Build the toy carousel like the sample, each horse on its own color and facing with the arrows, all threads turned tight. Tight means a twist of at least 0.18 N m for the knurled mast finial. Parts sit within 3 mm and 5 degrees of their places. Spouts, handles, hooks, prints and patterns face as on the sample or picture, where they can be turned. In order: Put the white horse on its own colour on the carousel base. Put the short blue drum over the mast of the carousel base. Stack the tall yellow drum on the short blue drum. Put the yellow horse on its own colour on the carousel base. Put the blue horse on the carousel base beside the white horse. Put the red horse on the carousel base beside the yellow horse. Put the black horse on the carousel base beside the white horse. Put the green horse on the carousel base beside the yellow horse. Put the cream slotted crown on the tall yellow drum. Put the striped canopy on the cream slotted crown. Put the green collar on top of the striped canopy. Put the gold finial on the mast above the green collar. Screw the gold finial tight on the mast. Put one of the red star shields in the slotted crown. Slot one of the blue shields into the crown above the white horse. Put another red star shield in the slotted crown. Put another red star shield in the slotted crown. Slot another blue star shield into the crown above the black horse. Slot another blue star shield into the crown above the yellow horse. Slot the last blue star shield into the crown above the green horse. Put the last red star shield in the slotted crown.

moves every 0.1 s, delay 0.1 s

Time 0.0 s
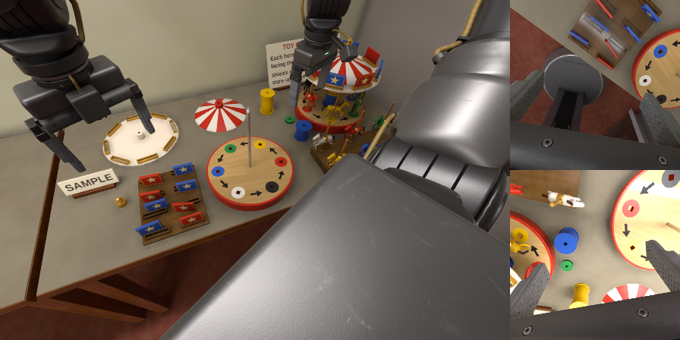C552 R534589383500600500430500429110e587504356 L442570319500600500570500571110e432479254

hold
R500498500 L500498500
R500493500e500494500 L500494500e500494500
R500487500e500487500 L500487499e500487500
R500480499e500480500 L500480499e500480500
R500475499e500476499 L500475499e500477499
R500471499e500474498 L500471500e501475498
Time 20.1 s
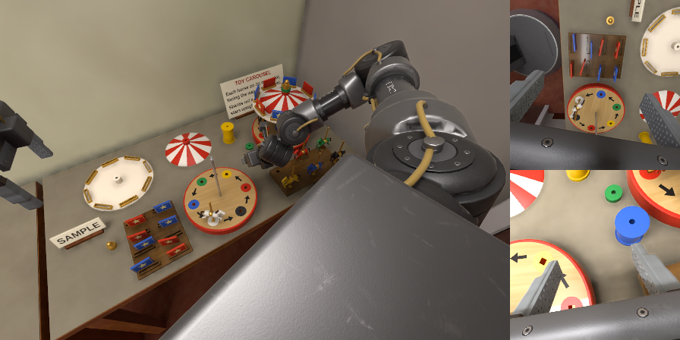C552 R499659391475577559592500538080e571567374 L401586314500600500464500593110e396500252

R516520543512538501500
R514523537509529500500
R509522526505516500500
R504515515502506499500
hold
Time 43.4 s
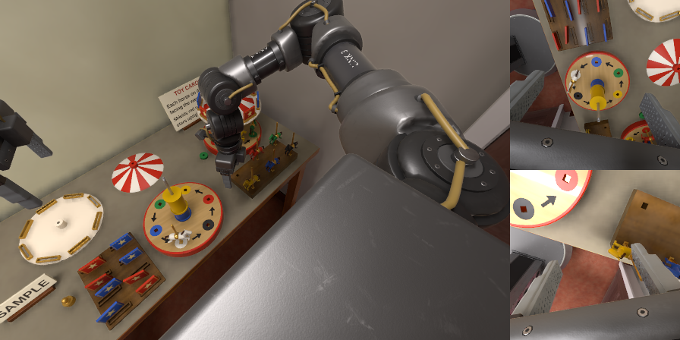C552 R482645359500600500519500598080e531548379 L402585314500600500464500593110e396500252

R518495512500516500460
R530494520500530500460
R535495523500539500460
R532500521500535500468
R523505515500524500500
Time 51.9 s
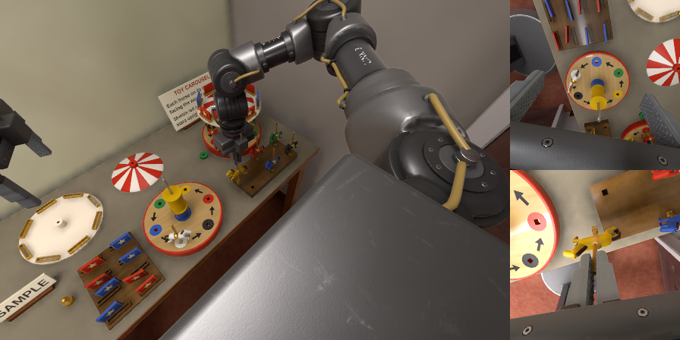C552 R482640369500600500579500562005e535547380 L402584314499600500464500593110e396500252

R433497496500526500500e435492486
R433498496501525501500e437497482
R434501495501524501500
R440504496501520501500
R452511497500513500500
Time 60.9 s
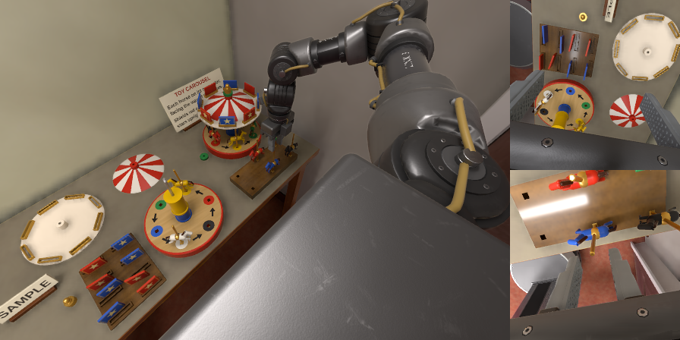C552 R517646391500600500568500573032e569548376 L367587297500600500431500572110e380504236

R500500500
hold
R500505500e496498500
R500514499
R499521500
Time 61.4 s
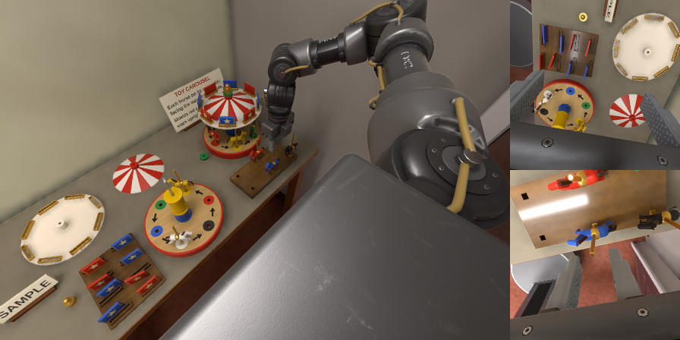C552 R517648391500600500569500573032e569548376 L367587297500600500431500572110e380504236

R499522500
R499518500
R500512500
R501507499
hold
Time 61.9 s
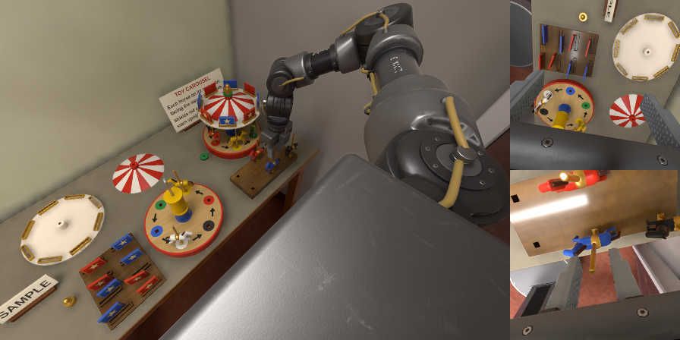C552 R517656391500600500569500573032e566552377 L367587297500600500431500572110e380504236

hold
hold
R499499500500500500468
hold
hold
R500500500
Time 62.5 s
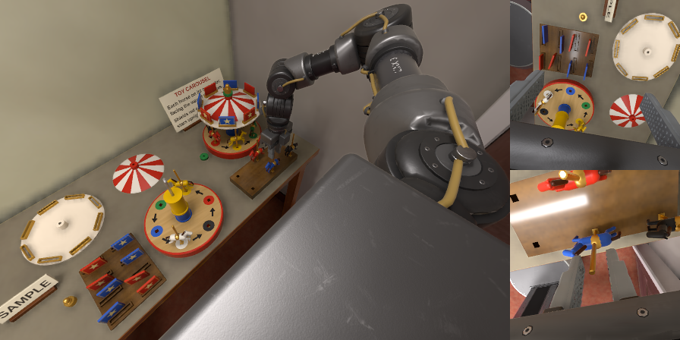C552 R517657391500600500569500573019e565552377 L367587297500600500431500572110e380504236

hold
hold
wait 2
R500489499
R500477499
R497465497
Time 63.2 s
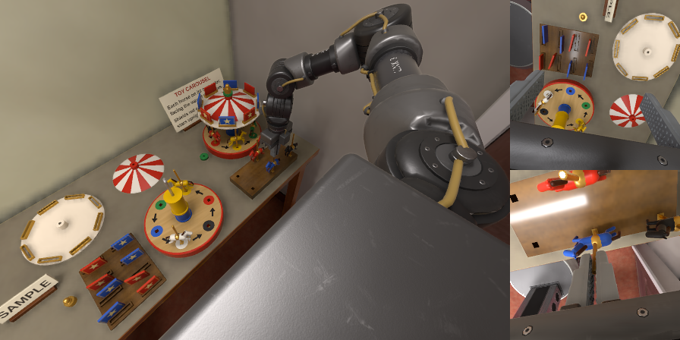C552 R517656391500600500569500573005e566552377 L367587297500600500431500572110e380504236

R493462492500499500500
R480463477500496500500
R468468462500493500500e478483504
R458476452499488500500
R455482447499484499500
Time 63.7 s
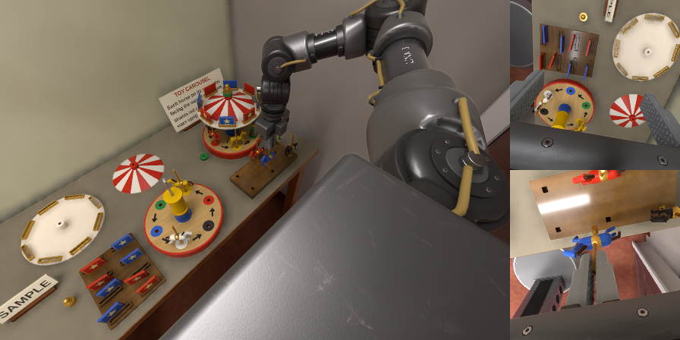C552 R510639383500600500565500576005e565544377 L367587297500600500431500572110e380504236

R454485446499480500500
R454485446500478500500
R455486446500477500500e437486500
R455486446500477500500e432485495
R454485446499476500500e432484490
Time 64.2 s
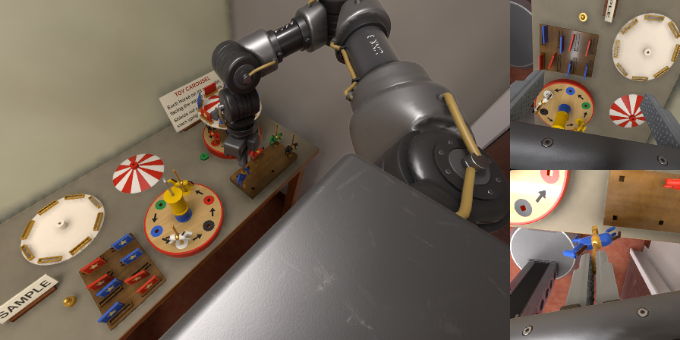C552 R489631357500600500538499593005e539538379 L367587297500600500431500572110e380504236

R452485446499476500500e429480483
R450485450500477500500e428474475
R447485456500477500500e432478471
R441485465500477501500e440484469
R436486475499476501500e447489468
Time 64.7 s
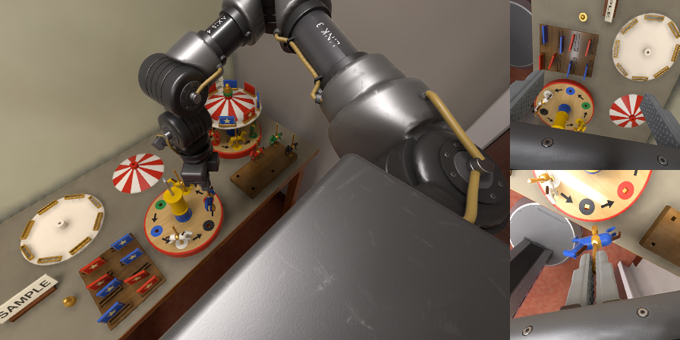C552 R465624333501600501499499600005e505528370 L367587297500600500431500572110e380504236

R432486487500477501500
R431489496500477500500
R432500502500477500500
R436514503500478501500
R451536503500482501500
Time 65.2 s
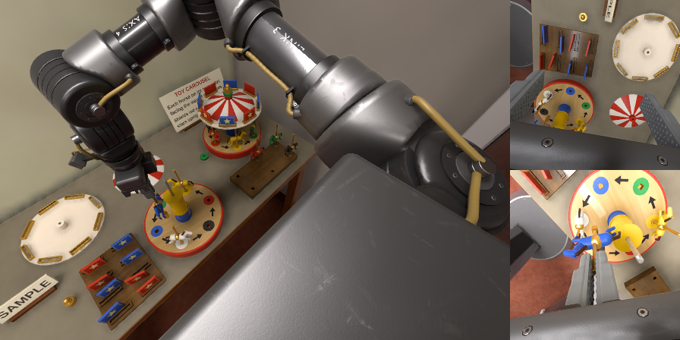C552 R433619326501600500460501592005e481525354 L367587297500600500431500572110e380504236

R469553503500486501500
R487559503500491501500
R497552503501494501500
R502537502
R503523500
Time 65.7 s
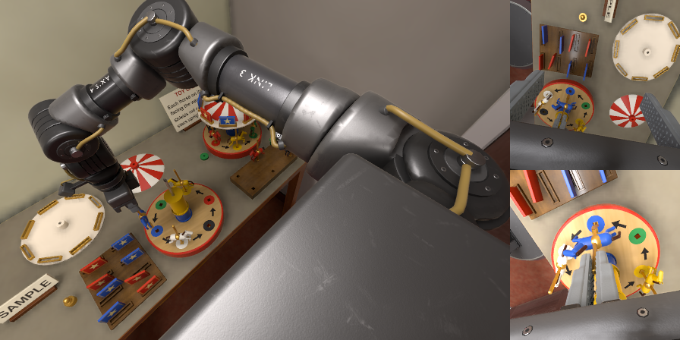C552 R418641327500600500441500581005e469541345 L367587297500600500431500572110e380504236

R502510500
R501503500
hold
hold
hold
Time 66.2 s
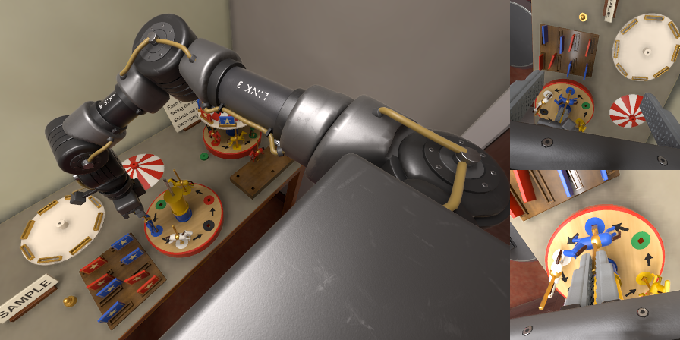C552 R419648327500600500440500580005e468546344 L367587297500600500431500572110e380504236

hold
hold
R500500499
R500501500499500500500
R501504500
R501505500
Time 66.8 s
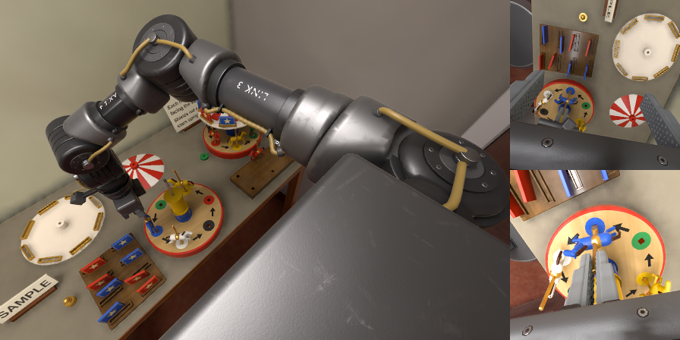C552 R418648327500600500441500580005e468546344 L367587297500600500431500572110e380504236

R501506499
R501506499
R501506499
R501505499
R501505499
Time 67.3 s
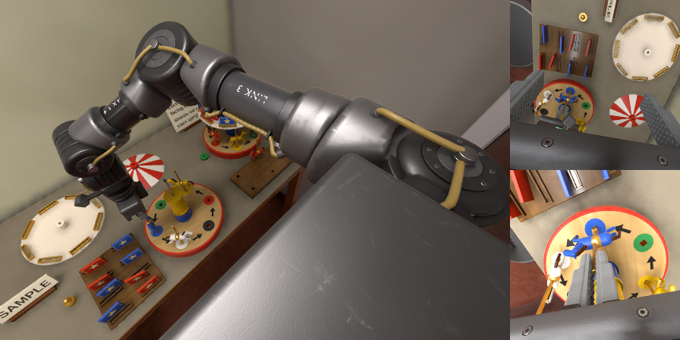C552 R419651327500600500441500580005e468548344 L367587297500600500431500572110e380504236

R501506499
R501506499
R501504499
R501502499
hold
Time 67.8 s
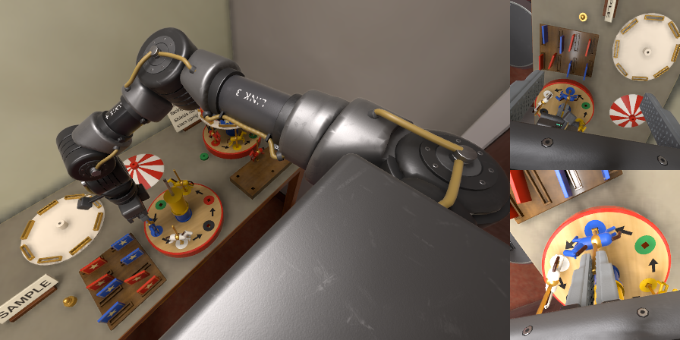C552 R419654327500600500440500580005e468550344 L367587297500600500431500572110e380504236

hold
hold
R501501499499500499527
hold
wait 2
R500499501
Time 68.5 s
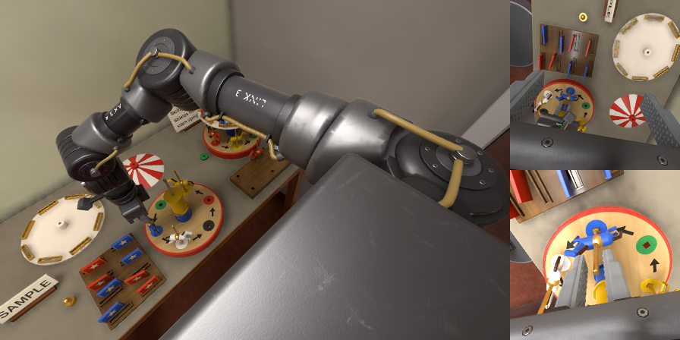C552 R419654327500600500440500580026e468551344 L367587297500600500431500572110e380504236

hold
R500497501
R500489500
R500478501
R502469510500501501500
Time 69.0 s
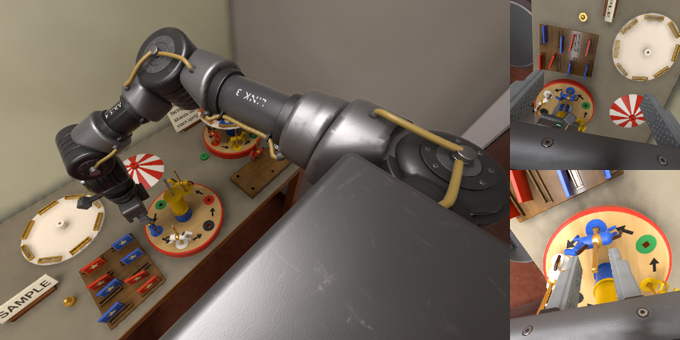C552 R419653327500600499440501580032e468550344 L367587297500600500431500572110e380504236

R506467522500503500500
R512476542500508500500
R516487558500513500500
R519496569500520500500
R522500570500525500500
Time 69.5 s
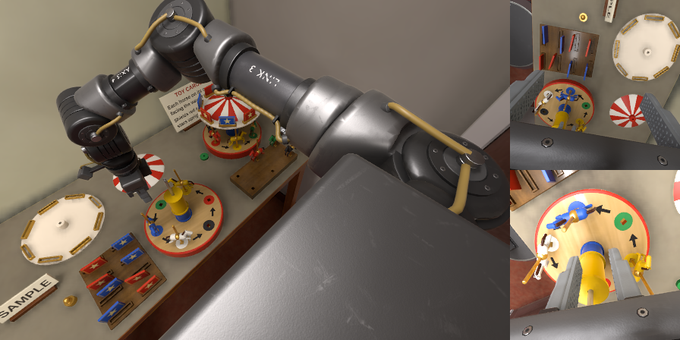C552 R423640341500600500449500586032e476541353 L367587297500600500431500572110e380504237

R528502567500528500500
R536502562500529500500
R545502553500528500500
R554502547501528500500
R560502538500528500500
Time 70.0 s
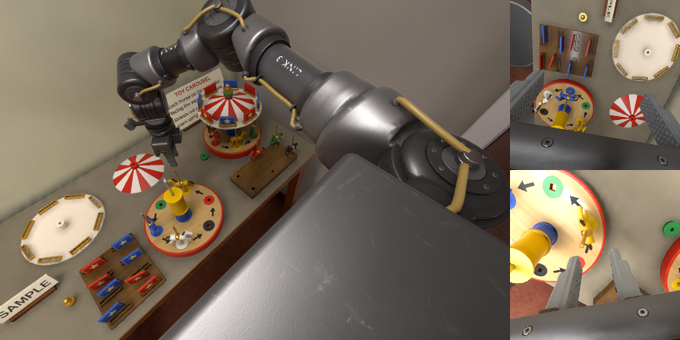C552 R435641370500600499487501599032e493543366 L367587297500600500431500572110e380504236

R564502534500529499500
R566502531500529499500
R566502529500528500500
R566502529500528500500
R566502529500527500500e558500508
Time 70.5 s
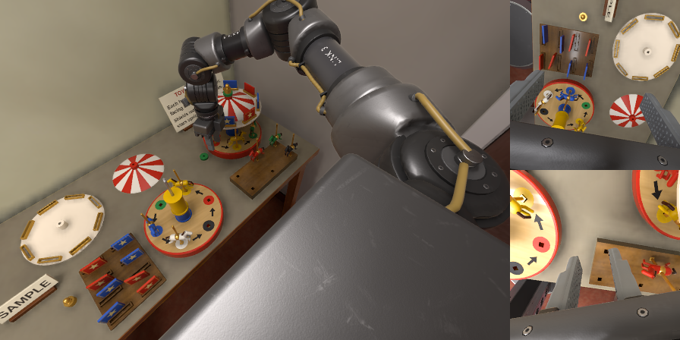C552 R468642390500600500539500592032e521545378 L367587297500600500431500572110e380504236

R565504529500523499500
R563508528500517499500
R548519522500510500500
R531529514500505500500
R515530507
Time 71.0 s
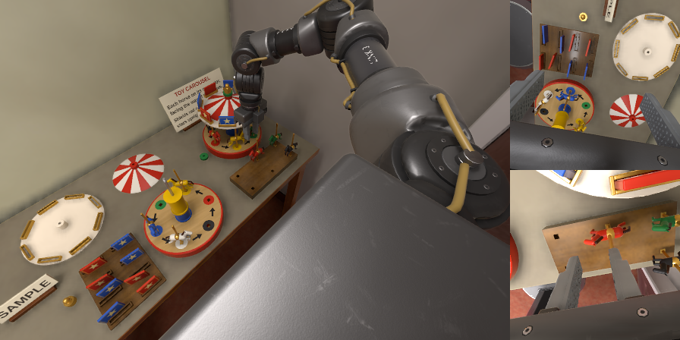C552 R498645403500600500568500574032e546547380 L367586297500600500431500572110e380504236

R504523503
R499515500
R499509499
R500504499
hold
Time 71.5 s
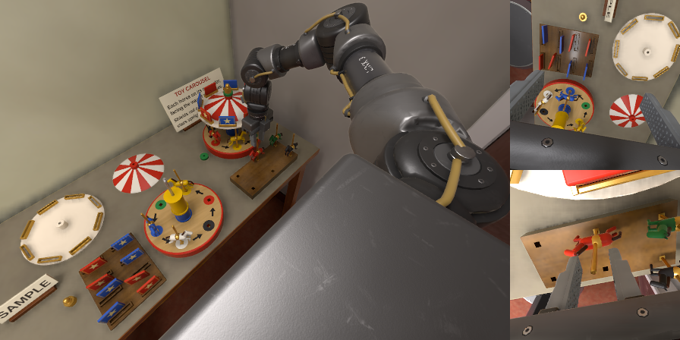C552 R502656405500600499569500572032e547553380 L367587297500600500431500572110e380504236

hold
hold
hold
R501500500
R501500500500500500468
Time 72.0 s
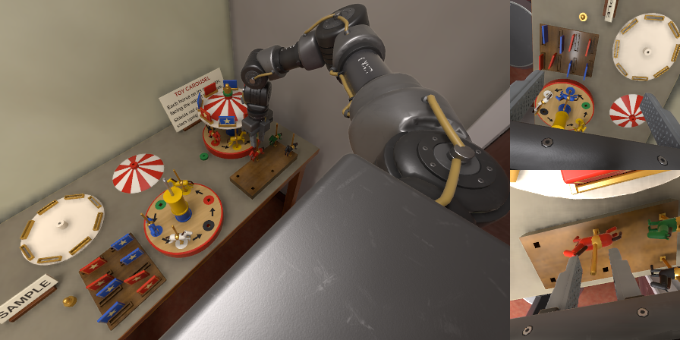C552 R502656405500600500569500573032e546553380 L367587297500600500431500572110e380504236

hold
hold
hold
hold
R500499500
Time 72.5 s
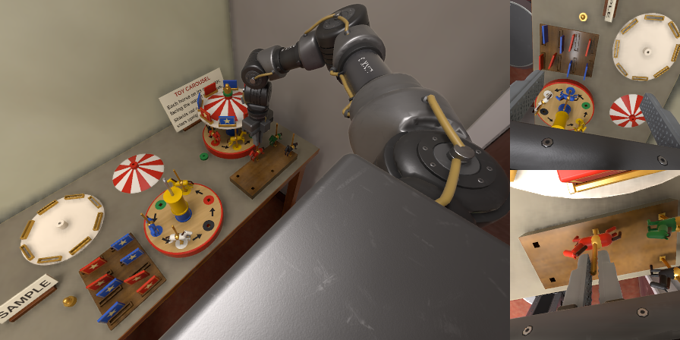C552 R502656405500600500569500572006e546553380 L367587297500600500431500572110e380504236

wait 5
R500498499
hold
hold
hold
R499489499
R499477499
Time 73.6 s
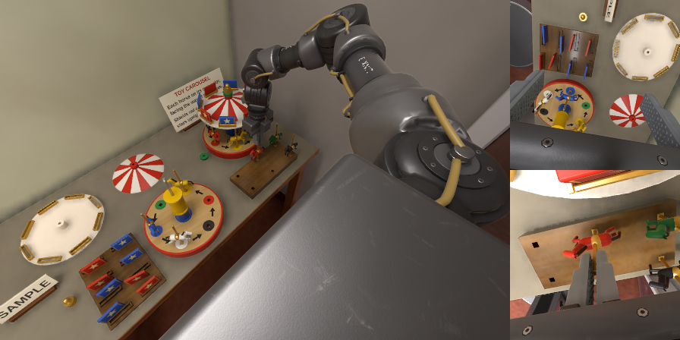C552 R502656405500600500569500573005e546553380 L367587297500600500431500572110e380504236

R498467497
R494464493500503501500
R482468480500515500500e498482500
R470477467500528500500
R461488457500540500500
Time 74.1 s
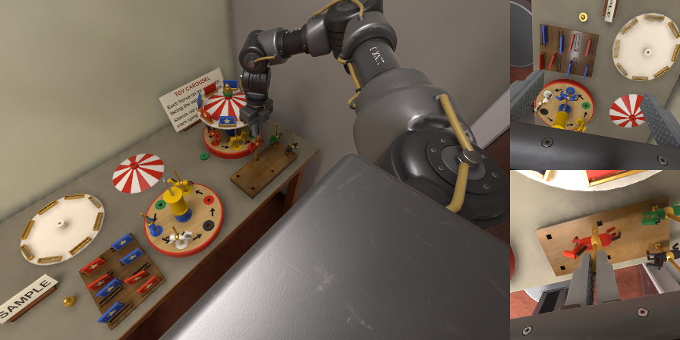C552 R499643402500600500574500567005e549546380 L367587297500600500431500572110e380504236

R460496456500548500500
R460499457499552500500
R461500457499553500500e465507499 Le500500499
R461499457500552500500e461499498
R461500456500552500500e458499495
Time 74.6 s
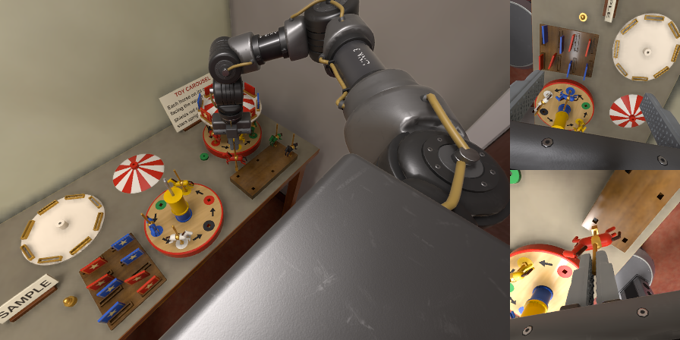C552 R481640382500600500600500496005e536548380 L367587297500600500431500572110e380504236

R460501456500552500500e455498493
R461504456499549500500e455499491
R465508462500537500500e457503489
R473514470500523500500e465510490
R485515483500511501500
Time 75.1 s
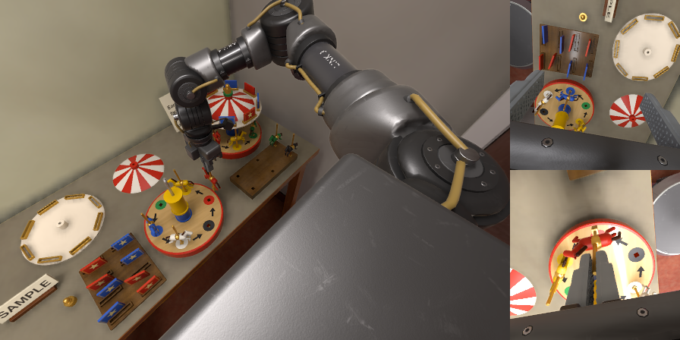C552 R462642361500600500567500426005e515547376 L367587297500600500431500572110e380504236

R494513493
R500508499
hold
hold
hold
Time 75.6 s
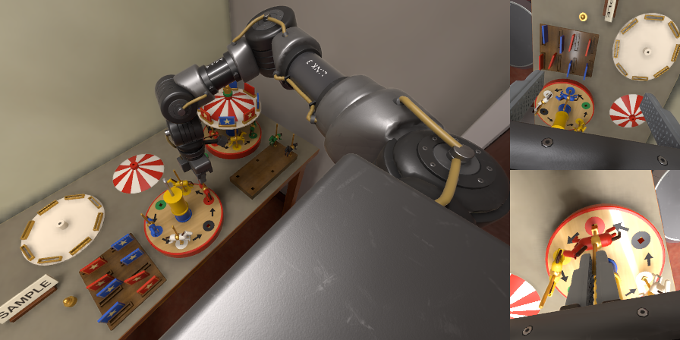C552 R458648356500600500560500420005e509552374 L367587297500600500431500572110e380504236

hold
R501500500
R501501501
R501503501
R500504501
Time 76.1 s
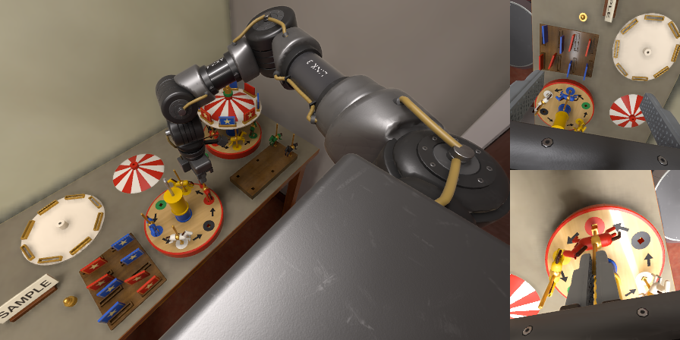C552 R458648356500600500560500420005e510552374 L367587297500600500431500572110e380504236

R500506500
R499506500
R500506500
R500505500
R500505500
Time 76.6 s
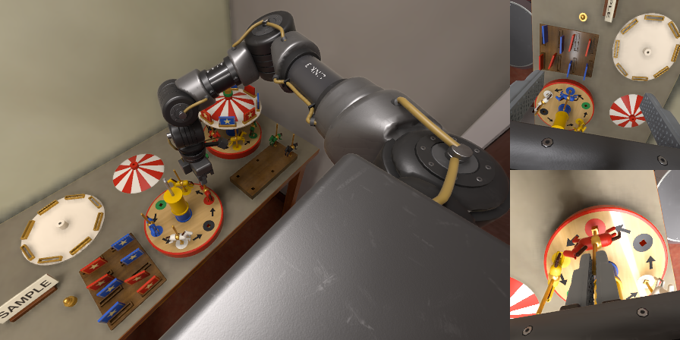C552 R458651357500600500560500420005e509554374 L367587297500600500431500572110e380504236

R500505500
R500506500
R499505500
hold
hold
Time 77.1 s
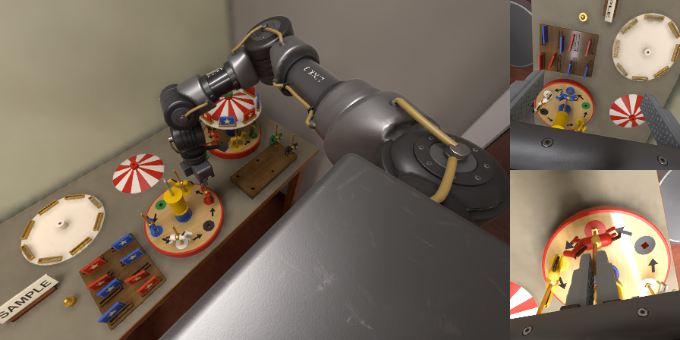C552 R458654357500600500560500420005e509556374 L367587297500600500431500572110e380504236

R500499501
hold
hold
hold
R500500500
hold
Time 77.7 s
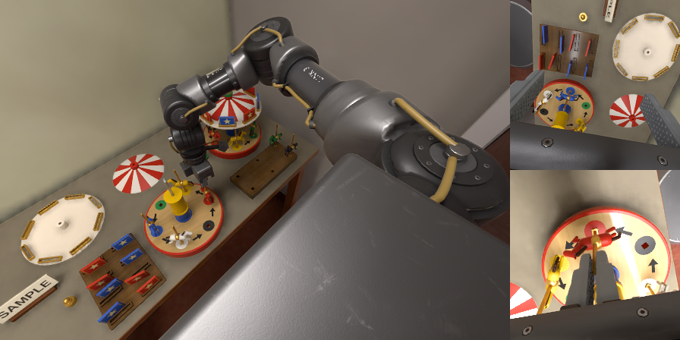C552 R458654357500600499560500420005e509557374 L367587297500600500431500572110e380504236

hold
hold
R500500500500500500527
hold
hold
R500500500
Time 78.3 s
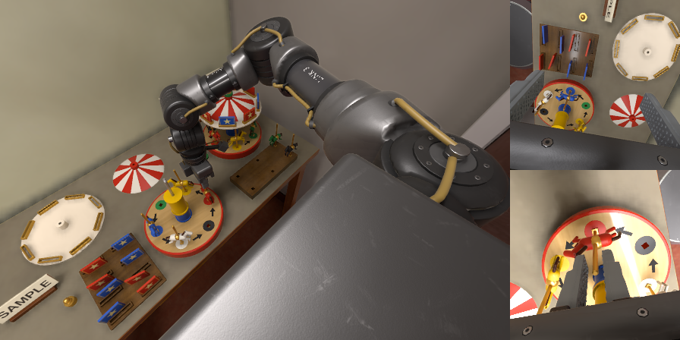C552 R458654357500600500560500420025e509557374 L367587297500600500431500572110e380504236

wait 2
R500498500
R500489500
R501477501
R509468506500498500500
R520467512500495500500
